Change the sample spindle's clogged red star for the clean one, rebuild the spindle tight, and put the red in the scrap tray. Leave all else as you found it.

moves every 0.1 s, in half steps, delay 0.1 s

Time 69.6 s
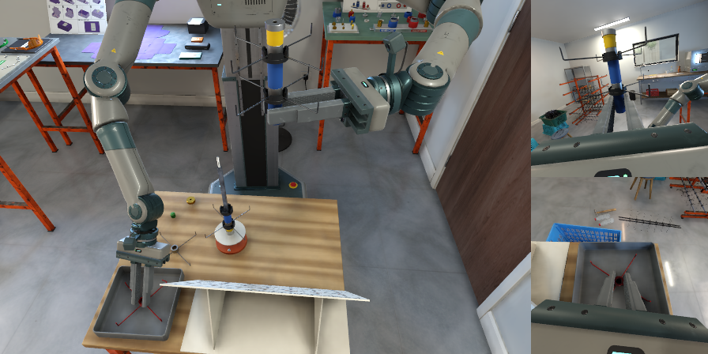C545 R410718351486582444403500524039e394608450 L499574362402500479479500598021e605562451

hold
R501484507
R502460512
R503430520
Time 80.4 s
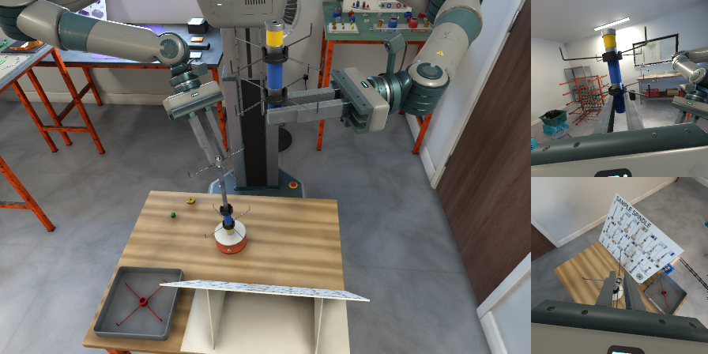C545 R469637402534582454419500441020e365563447 L499574362402500479479500598021e605562451

R498580504
R498594501
R498604501
R500608503e516570507
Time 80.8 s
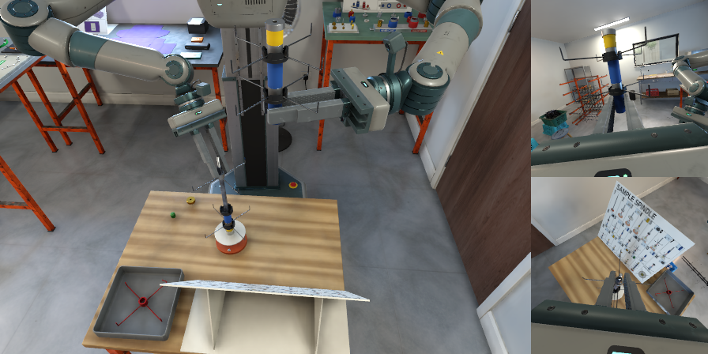C545 R469652402534582454419500441020e366573448 L499574362402500479479500598021e605562451

R498608504
R498598504
R498584504
R500562503
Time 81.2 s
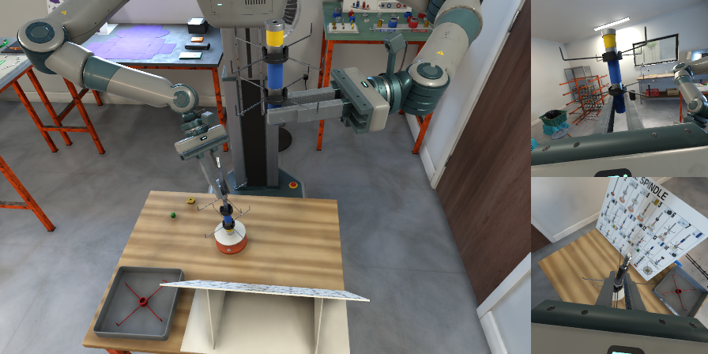C545 R469672402534582454419500441020e369585450 L499574362402500479479500598021e605562451

R500546503
R500532503
R500524503
R500516503
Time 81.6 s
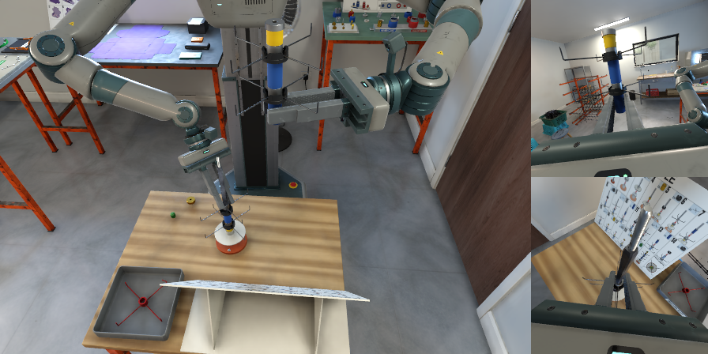C545 R469678402534582453419500441020e370590451 L499574362402500479479500598021e605562451

hold
hold
hold
R497498502500500500524
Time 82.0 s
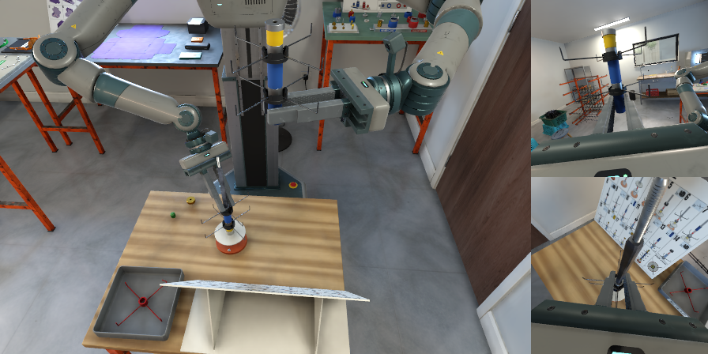C545 R469680402534582453419500441020e370590451 L499574362402500479479500598021e605562451

hold
hold
hold
R498494504 L497498505
R491476515 L492506512500502500500
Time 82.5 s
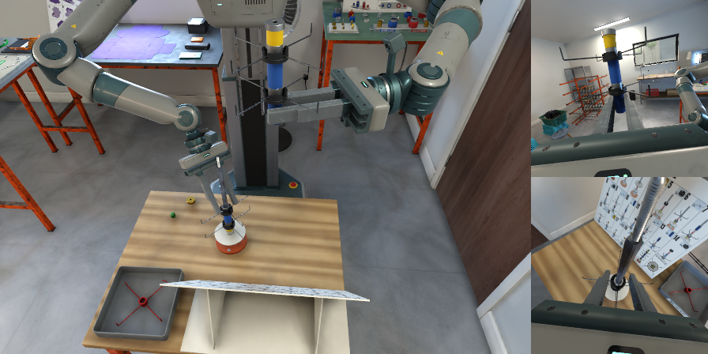C545 R469680402534582453419500441044e370590451 L498574362402500479479500598021e604562451

R481454528 L485518522
R468438546504502502500 L473534537500502500500
R453436560508504504500 L463546547500504500500e497528502
R442456572516506507500 L455556556e497534502
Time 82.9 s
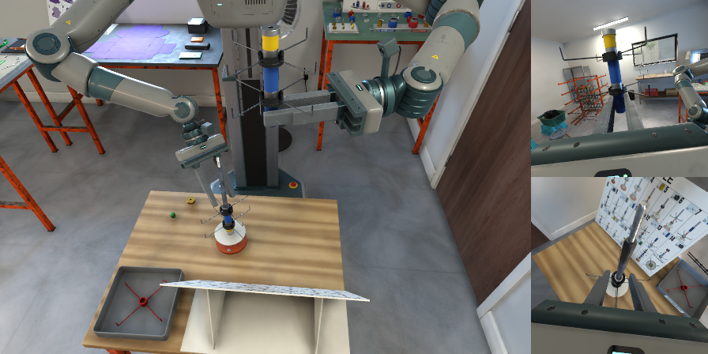C545 R465673407533582454419500441044e364585453 L496578365402500480480500598021e605566452

R433486579523508512500 L452564562500506500500
R425514586532512518500e477466506 L450568563
R418530593537514521500e483468504 L452568564500506500500
R414538597540516522500 L452568564
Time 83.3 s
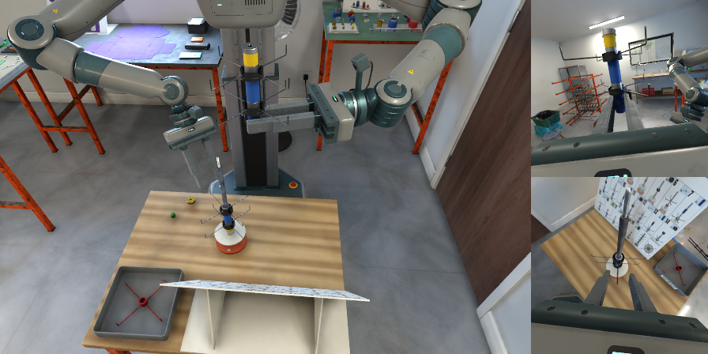C545 R453671420524590464416501446044e358579455 L487589375402500482482500598021e605573454

R412544598542516523500 L450568566500506500500
R414554597542514523500 L450568566
R417568595539514523500 L449568564500506500500
R428590580533512519500 L452568564500506500500
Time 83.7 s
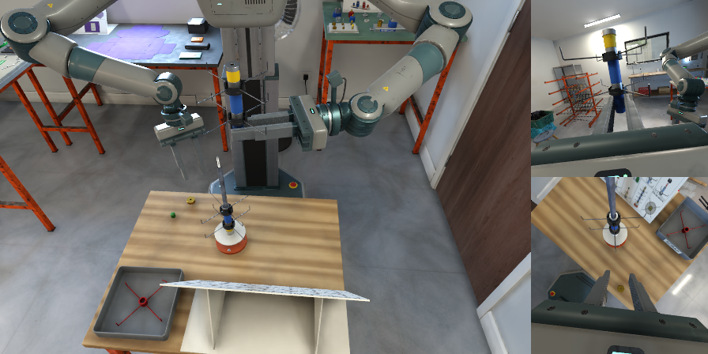C545 R438679436509598485411502454044e355578457 L479602386401500485485500599021e603582455

R446608564527510514500 L450568563
R467622542517506509500 L452568564500506500500
R483626524e534568501 L452568562e474552506
R492614512 L458560557500504500500
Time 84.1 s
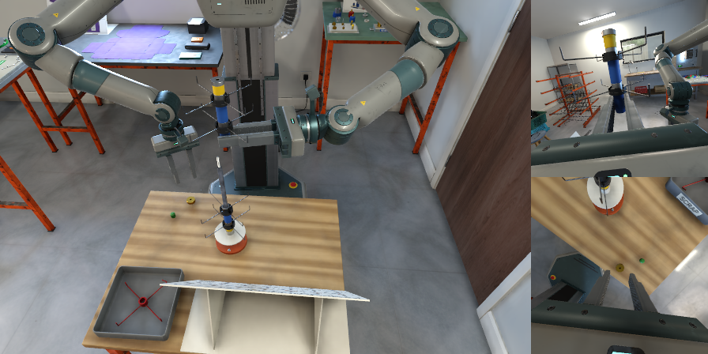C545 R429700446501600500409501459044e358588458 L469615397401500489489500599021e600592457

R497592505 L465554549500504500500
R500556503 L476546534
L486542521
R500506503 L495526509
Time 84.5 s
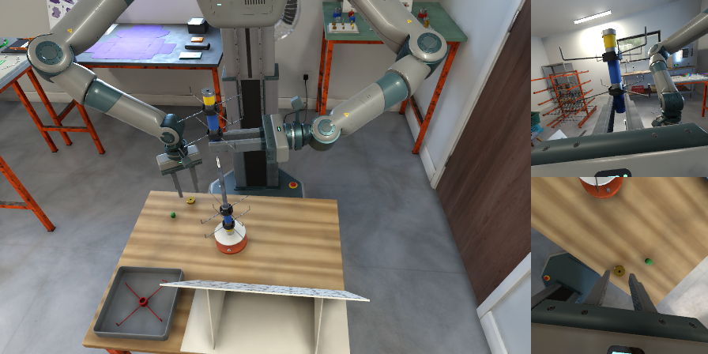C545 R429713446500600500409500459044e362595459 L464624403400500490490500600021e597599458

L499512506
hold
hold
L500498503
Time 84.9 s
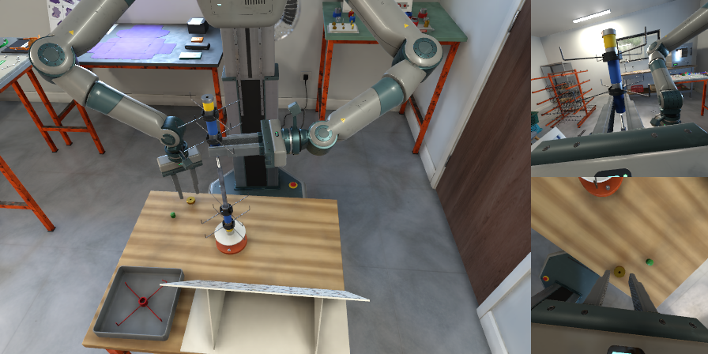C545 R429713446500600500409500459044e361595459 L464626404400500491491500600021e596600458

hold
hold
hold
R503498500 L501498502
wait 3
L502510503
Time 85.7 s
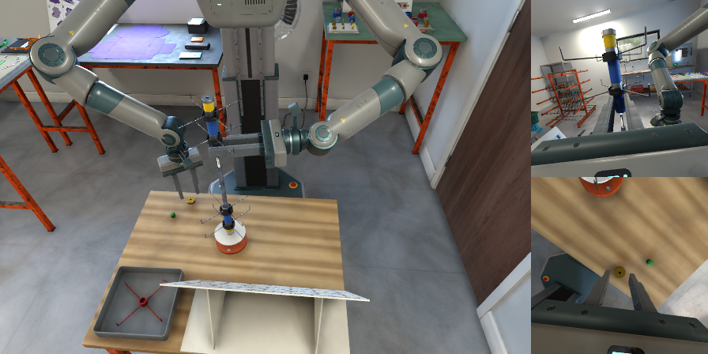C545 R429713446500600500409500459044e362595459 L464627404400500491491500600021e596600458

L504522502
L503534500
L501540502
L500542503
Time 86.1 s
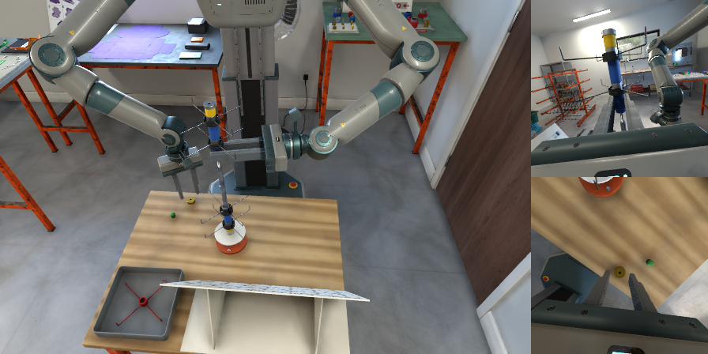C545 R429713446500600500409500459044e362595459 L464633404400500491491500600021e595603459

L500544503e481522502
L500548503
L500552503
L501562502
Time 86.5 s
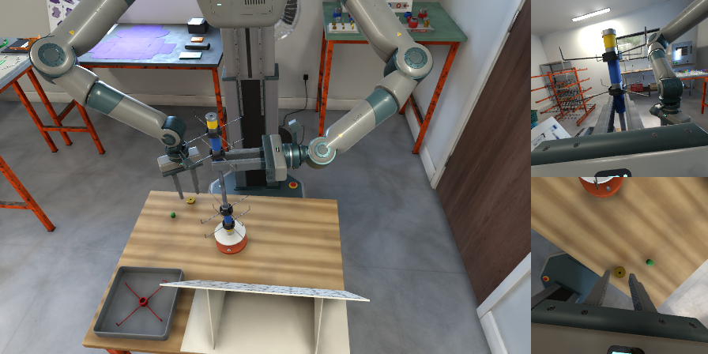C545 R429713446500600500409500459044e362595459 L464642404400500491491500600021e592607460

L501568502
L500574503
L500576503
L500578503e458538508
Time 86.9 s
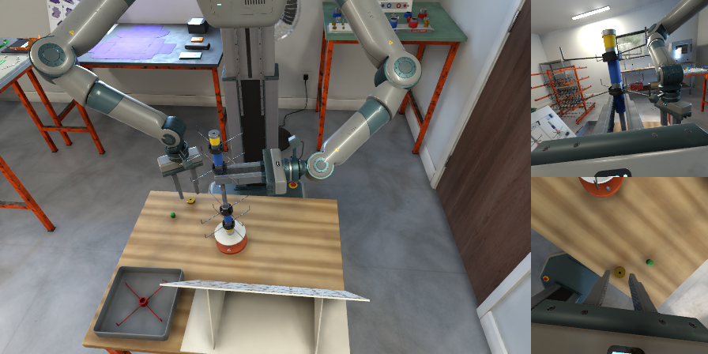C545 R429713446500600500409500459044e362595459 L464655404400500491491500600021e586615463

L501576502e455536505
L501576502e453534505
L501570502e452534507
L500560503e457528507
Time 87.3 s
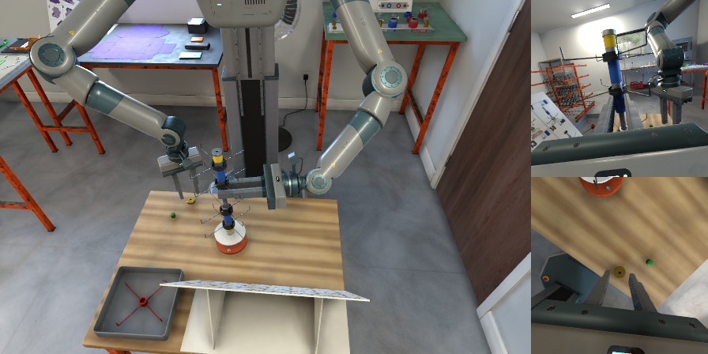C545 R429713446500600500409500459044e362595459 L464666403400500491491500600021e579621464

L500546503e464522503
L500534503e468516502
L501528504e473514501
hold
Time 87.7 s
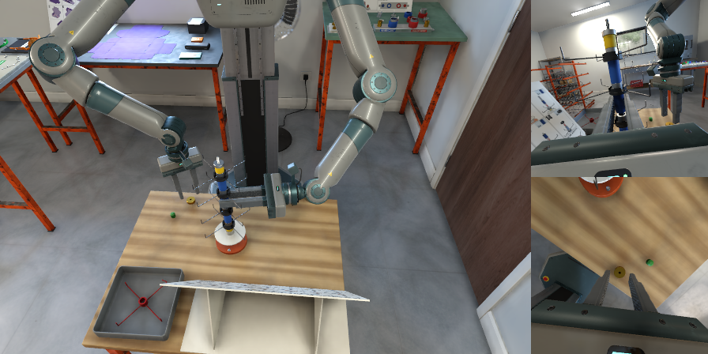C545 R429713446500600500409500459044e362595459 L464674404400500491491500600021e574624465

L501506502
L501500502
hold
hold
R500516500
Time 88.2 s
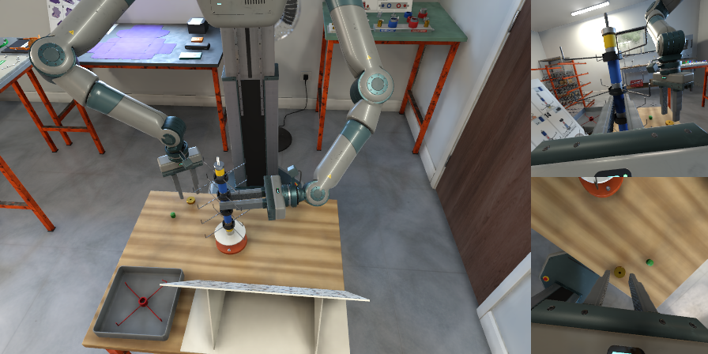C545 R429713446501600500409500459044e362595459 L464675404400500491491500600021e573625465

R500534500
R500548500
R501550502
R501534502
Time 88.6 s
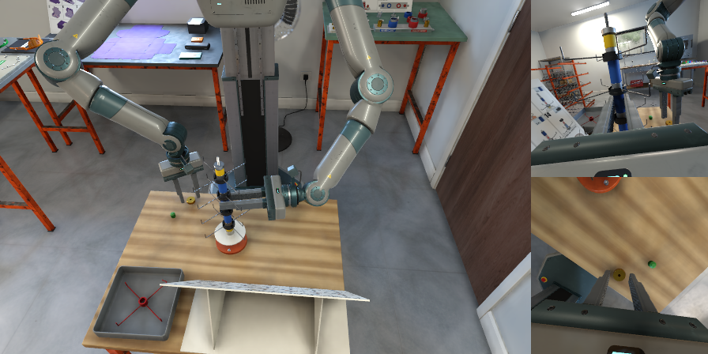C545 R429720446500600500409500459044e364599460 L464675404400500491491500600021e573625465

hold
hold
R500500500500500500460 L501500502500500500523
R500498500500500500460
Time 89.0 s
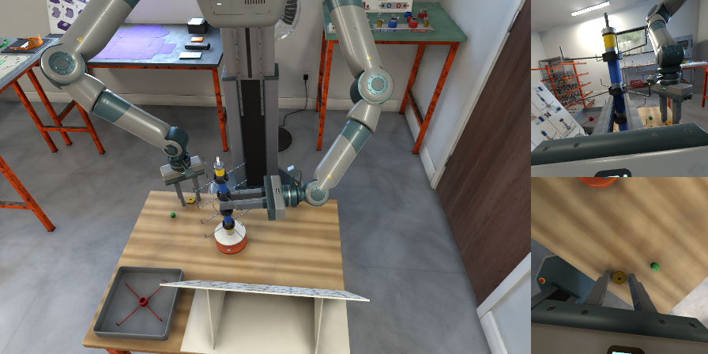C545 R429722446500600500409500459030e365601460 L464675404400500491491500600043e573625465

R501498502500500500465
L500496503
hold
hold
hold
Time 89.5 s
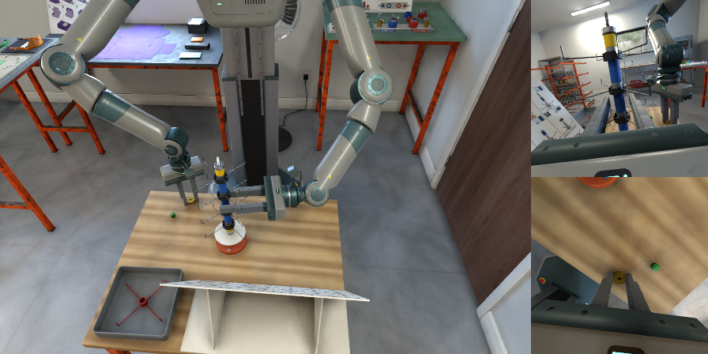C545 R429722446501600500409500459029e365601460 L464675404400500491491500600044e573625465

R500472500 L525498503
R500444500 L553498506
R500410500 L589498508
R501386504501498502500 L612496512
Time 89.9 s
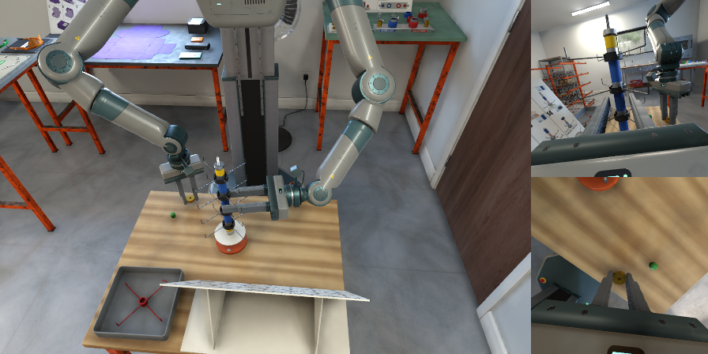C545 R429717446501600500409500459029e362596459 L469675404400500490490500600044e578624467

R501370502501496502500 L628494513e572478519
R501364502501494502500 L632492512e569474519
R500364503500494500500 L631488507e565472517
R500364503500494500500 L626484507e558474518
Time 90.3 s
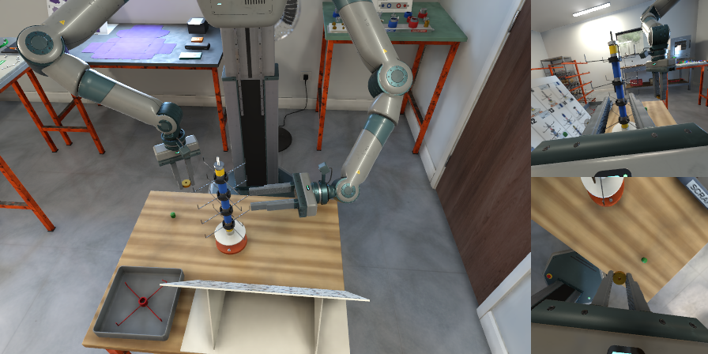C545 R429692446500600499410500457029e356583458 L494674406400500490490500600044e592619471

R498364504501494502500 L609482505e548476515
R500364503501494502500 L588482504e534480511
R500364503503494500500 L554488503
R500364503503494500500e485410497 L527494502
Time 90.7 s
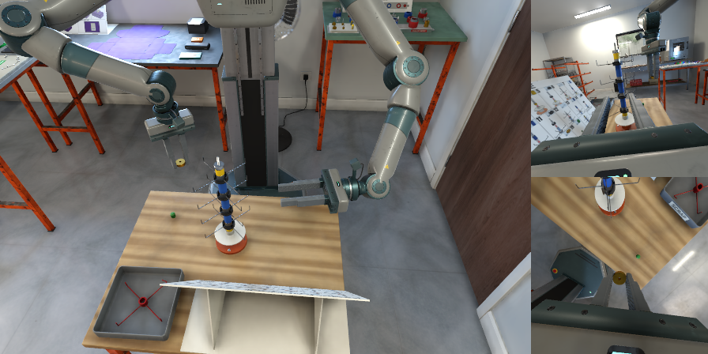C545 R429672446500600499411500454029e351568457 L509672407400500490490500600044e600616474

R502364499503494500500e492412496
R506364495500494500500e495410497
R516368485500492500500
R530374471500492500500
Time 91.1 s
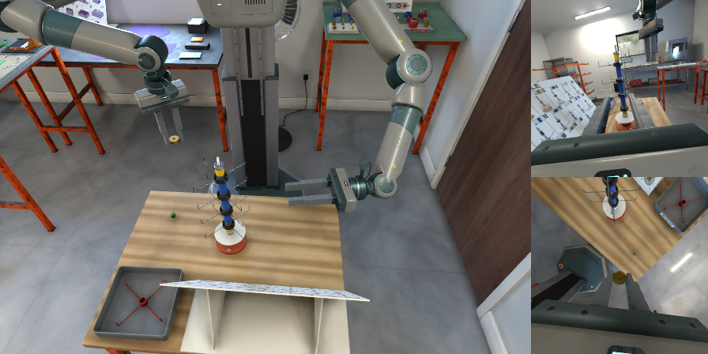C545 R430648445500600499413500451029e350553457 L511672407400500491491500600044e600616474

R547390453501492502500
R560406434501492502500
R573430418500492500500
R581450409500492500500e589470442
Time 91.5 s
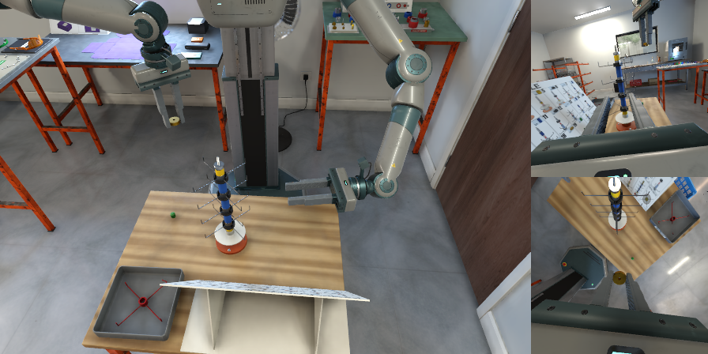C545 R439629434500600500416500446029e358543451 L511672407400500491491500600044e600616474

R587470407e592482442
R590482405499494498500e600492443
R589490403497494500500
R586494406497494500500
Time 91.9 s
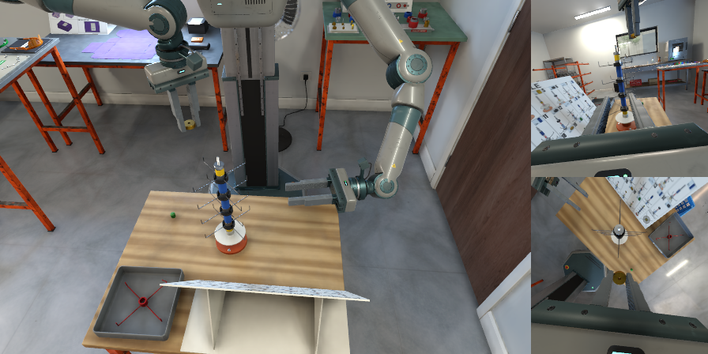C545 R455625418500600501418500443029e375540441 L511672407400500491491500600044e600615474

R573500418497494500500
R558510435
R537526457
R521538475
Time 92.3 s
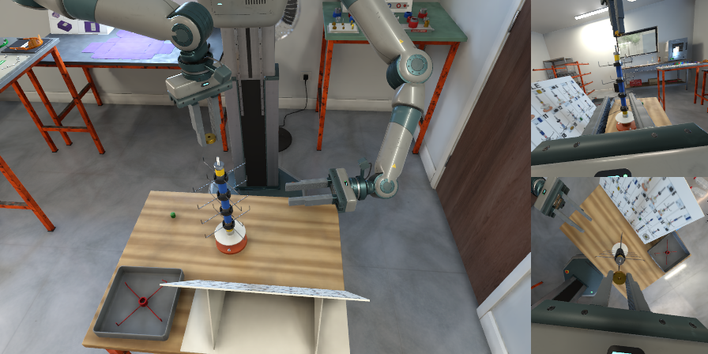C545 R466626406499600501419500441029e389543436 L511672406400500491491500600044e600615474

R507532489
hold
hold
hold
